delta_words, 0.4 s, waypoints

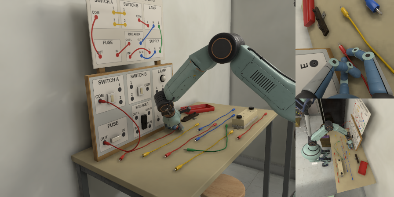R 126 410 1146, 28 70 65, -29 71 -64, 23, tips 0 28 102, 15 5 145, -14 5 145. Base. Camera 425, -1 21 98, 100 6 0

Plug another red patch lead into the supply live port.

R right 1 down 8 away 1 tipaway 0 close 23t500500498i486499494m513497494 B500500500
